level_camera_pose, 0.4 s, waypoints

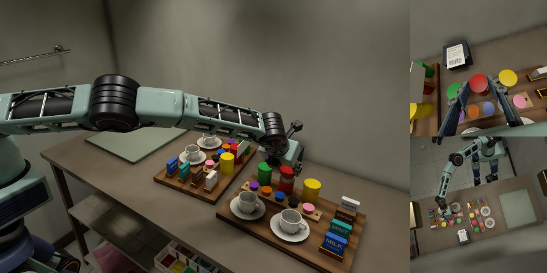R 259 519 723, 38 76 52, 80 0 -60, 50. Base. Camera 1424, -1 49 87, 100 1 0
R565630431538576552580500440050 B500500500

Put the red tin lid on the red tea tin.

R565636431538576552580500440044
